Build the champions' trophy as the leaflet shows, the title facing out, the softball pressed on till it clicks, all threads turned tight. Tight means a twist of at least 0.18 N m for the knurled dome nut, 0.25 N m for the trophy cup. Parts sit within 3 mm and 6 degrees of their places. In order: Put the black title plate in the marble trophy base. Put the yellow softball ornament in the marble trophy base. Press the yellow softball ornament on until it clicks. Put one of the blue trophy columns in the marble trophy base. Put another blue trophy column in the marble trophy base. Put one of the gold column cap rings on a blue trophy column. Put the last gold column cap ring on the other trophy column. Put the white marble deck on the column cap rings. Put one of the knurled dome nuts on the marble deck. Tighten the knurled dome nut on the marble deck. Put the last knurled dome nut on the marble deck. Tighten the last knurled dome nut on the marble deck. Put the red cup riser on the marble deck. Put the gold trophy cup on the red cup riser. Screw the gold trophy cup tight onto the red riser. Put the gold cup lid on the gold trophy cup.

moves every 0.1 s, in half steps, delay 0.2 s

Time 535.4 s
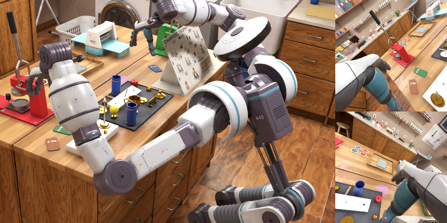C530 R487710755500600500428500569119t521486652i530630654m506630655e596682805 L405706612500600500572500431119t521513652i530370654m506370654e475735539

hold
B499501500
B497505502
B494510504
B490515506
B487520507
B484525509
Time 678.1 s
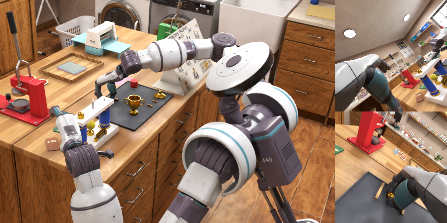C530 R448762713501600500410501543017t521539653i534576655m509576654e580697743 L429713568463566565533575443119t521514652i530370654m506370654e495795477

Rt502518495
Rt501517495
hold
hold
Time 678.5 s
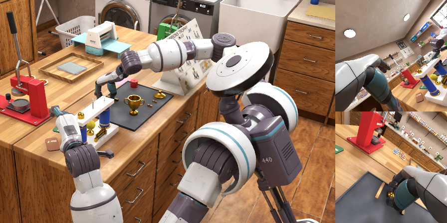C530 R448762714500600500410500543014t522541653i533576654m508575654e581697743 L429713568463566565533575443119t521514652i530370654m506370654e495795477

R500470498
R501438496500498500500
R501408482500490502500e509462495
R503404466500482500500e505458493
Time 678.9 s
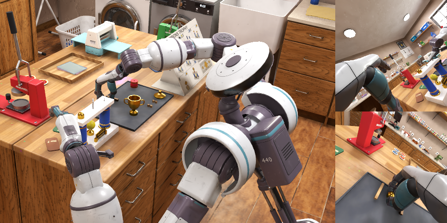C530 R448756713500600500409500542014t522541653i533576654m508575654e581695743 L429713568463566565533575443119t521514652i530370654m506370654e495795477

R504408450500472500500e501464492
R505424442500466500500e503474494
R506438438500464500500e499478494
R506448436500464500500
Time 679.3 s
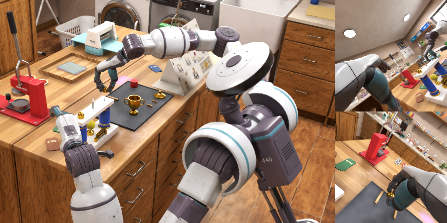C530 R449738704500600500403500525014t522541653i533576654m508575654e582688742 L429713568463566565533575443119t521514652i530370654m506370654e495795477

R504456434498464500500
R504462434498464498500
R504468434498464498500
R504472434498462500500e483496493
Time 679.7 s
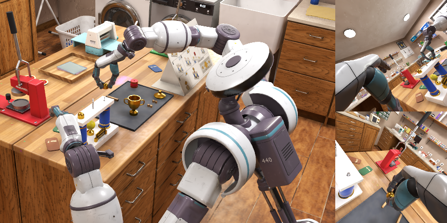C530 R451728690500600501400500499014t522541653i533576654m508575654e580686741 L429713568463566565533575443119t521514652i530370654m506370654e495795477

R506472436498462500500
R506472434500464500500
R506476434498464500500t500517495i499491497
R504478434498464500500
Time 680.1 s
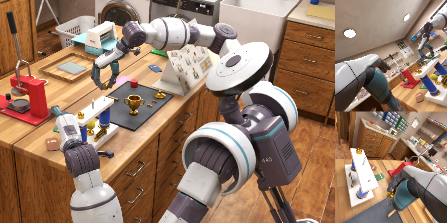C530 R452722677500600501404500472014t522541653i533576654m508575654e576685739 L429713568463566565533575443119t521514652i530370654m506370654e495795477

R504480438498464498500
R504484438500466498500e468500487
R504494448498472500500e475502490
R504504460498478500500
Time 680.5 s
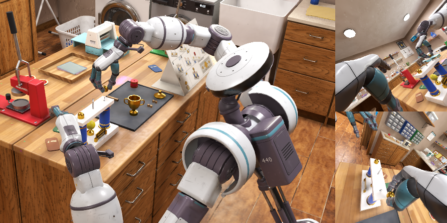C530 R453718663500600501414500448014t521541653i534575654m508575654e569686736 L429713568463566565533575443119t521514652i530370654m506370654e495795477

R503514480498488500500
R501518492500494500500
R500512498
hold
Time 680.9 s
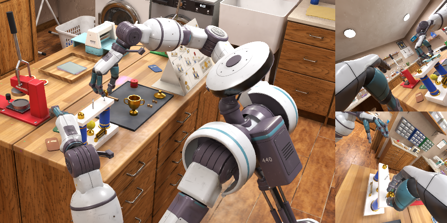C530 R454720658500600500421500439014t521541653i534575654m508575654e567688736 L429713568463566565533575443119t521514652i530370654m506370654e495795477

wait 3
R500502500
R500506498
R500508498498500498500
R500508498
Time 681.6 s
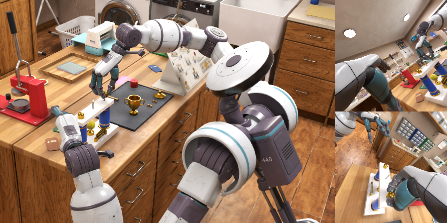C530 R454721657500600500421500439014t521541653i534575654m508575654e566688736 L429713568463566565533575443119t521514652i530370654m506370654e495795477

R500506500500500500500
R500506500
R500506500
R500510500
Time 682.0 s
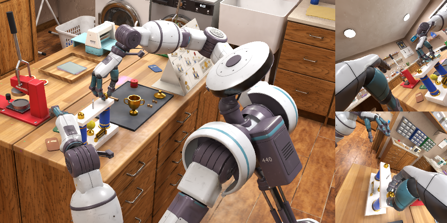C530 R454722657500600500421500439014t521541653i534575654m508575654e566689736 L429713568463566565533575443119t521514652i530370654m506370654e495795477

R500510500
R500508500
R500504498
hold
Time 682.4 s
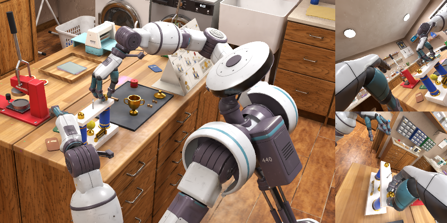C530 R454724657500600500421500439014t521541653i534575654m508575654e566690736 L429713568463566565533575443119t521514652i530370654m506370654e495795477

hold
R500502498500532500500t501521493i498491497m500490496
R500502498500566500500t502531488i498486495m500485493e523440494
R500502498500580500500t503532487
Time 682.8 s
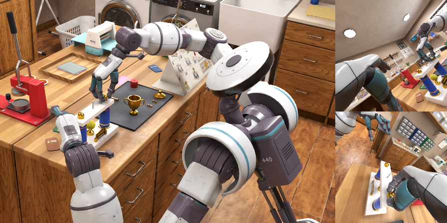C530 R454724657500600500416500446013t520541653i534574654m508574654e567689736 L429713568463566565533575443119t521514652i530370654m506370654e495795477

R500500498500582500500i497486495e499448482
R500500498500582500500m499484493e474488484
R498500498500586500500e449514480
R498500498500596500500
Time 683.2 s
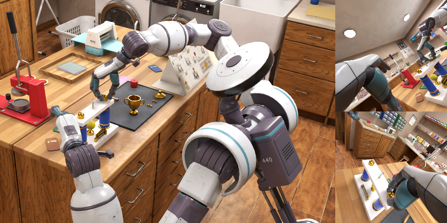C530 R454724657500600499400500502013t519541652i534574654m509575654e567679733 L429713567463566565533575443119t521514652i530370654m506370654e495795477

R498500498502604500500
R498500498502608498500e422446429
R498500500502610498500e418450420
R498500500502610498500e423446413
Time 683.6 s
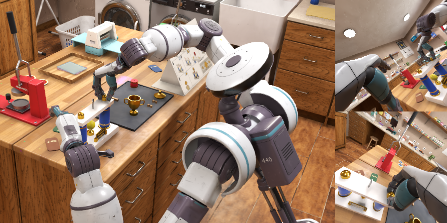C530 R454724657499600498427501568013t520541652i533574654m508575654e554674724 L429713568463566565533575443119t521514652i530370654m506370654e495795477

R498500500500608498500e435426401
R500500500500610498500e443426398
R500500500502586498500e454456422
R502500500503544496500
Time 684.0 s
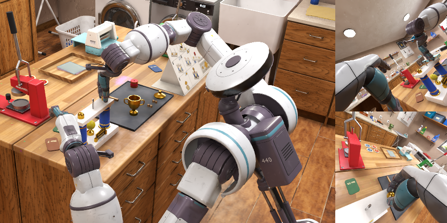C530 R453725657499600499497501600013t520541652i533574654m508575654e540661705 L429713568463566565533575443119t521514652i530370654m506370654e495795477

hold
hold
R502498500
R502498500500500500500
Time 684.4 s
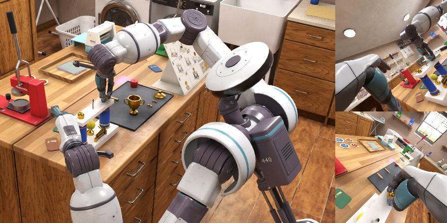C530 R453725657500600500516500599013t520542652i533574654m508575654e537659700 L429713568463566565533575443119t521514652i530370654m506370654e495795477

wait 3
Rt504531488i498485494
hold
hold
R500500500
Rt503522492i497490496m500489495
R502500500t501507498i499497499m500497499
Rt500499500i501500500m500501500
R500496500i501500500
R500494500498490500500i500501500m500501500
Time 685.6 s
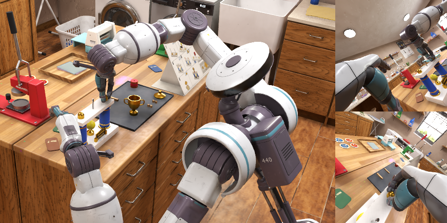C530 R453725657500600500516500599014t521540653i534575654m508575654e537659700 L429713568463566565533575443119t521514652i530370654m506370654e495795477

R500494500500450500500t500500499m500501500
R502496500500408500500t500498500i499503500m500503500e559500560
R504498501500388500500t500493500i499508500m500507500
R504498501500386502500i499509500m501507499e583524586
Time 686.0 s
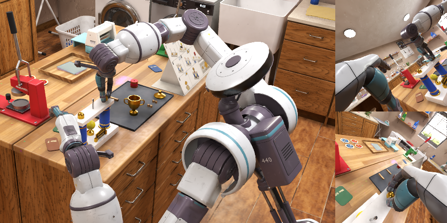C530 R453724657500600500492500600018t521539653i535576654m508578655e543659706 L428713567463566565533575443119t521514652i530370654m506370654e495796477

R502500502498386502500i500505500m501504499
R502500502498386500500t501499500i500500501m501500500e583558588
R501502504498394502500
R501500504496402501500i500499500e561566564
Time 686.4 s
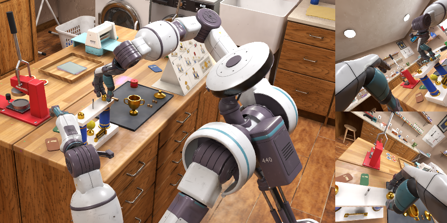C530 R454724656501600501421500562032t520532653i534585654m509585654e559667723 L429713567463566565533575443119t521514652i530370654m506370654e495796477

R502500502496408501500
R500500502496414501500
R498504502496418499500
R497502504496418499500e497562518
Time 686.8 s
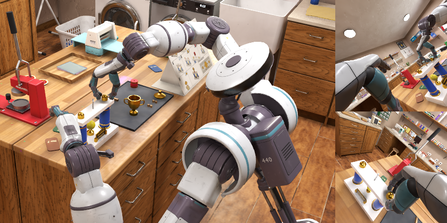C530 R454723657500600501400500495031t521532653i534583654m509584654e568681734 L429713568463566565533575443119t521514652i530370654m506370654e495796477

R498502502498418500500
R500500502498418500500
R500504500498414498500
R498504500499410496500e433556475
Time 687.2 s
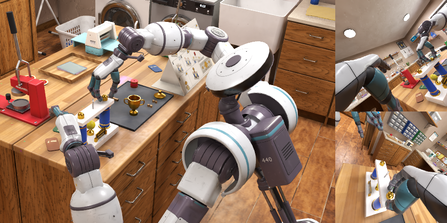C530 R454723657499600501420500440031t521532653i534583654m509584654e565693736 L429713568463566565533575443119t521514652i530370654m506370654e495795477

R496504499499404496500e419540461
R496500499499396496500
R498500498499416496500t500502500i500497500m500497500
R498502498501456496500t500505500i500494500m500493500
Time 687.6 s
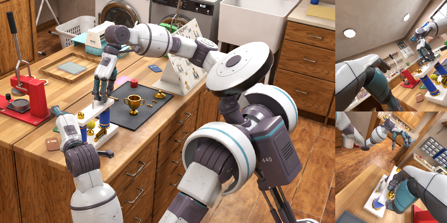C530 R454724658499600501475500403031t521533653i534584654m509584654e550703729 L429713568463566565533575443119t521514652i530370654m506370654e495795477

R500500498t500509500i500491500
Rt500508500i500495500m500495500
R502500498500524498500t500503500i500495500m499500500e520488513
R500500500500566500500t501504499i499498499m499497499
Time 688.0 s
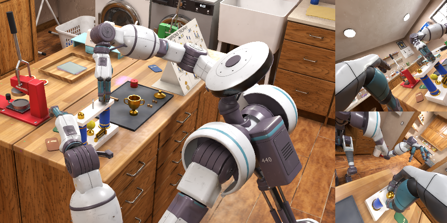C530 R454724658500600500504500400018t521538653i534577655m509578654e544705726 L429713568463566565533575443119t521514652i530370654m506370654e495795477

R502498500500594500500t502517494i498492497m499491496e587472552
R504498501498600502500t504529489i497486495m499486494
R502498498497596504500t504531487i497484494m499485493e579450535
R500496498499588504500t504530488i497483494m499484493
